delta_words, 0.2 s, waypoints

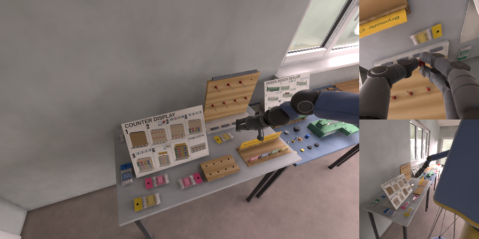R 336 648 590, -18 83 53, -98 -20 -1, 0, tips 0 -12 177, 15 10 178, -15 11 178. Base. Camera 1595, 0 70 71, 100 1 0

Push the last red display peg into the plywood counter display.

R right 28 up 33 away 48 tipaway 12 ccw 2 tipleft 3t500503500i500500500m500498499 B500500500
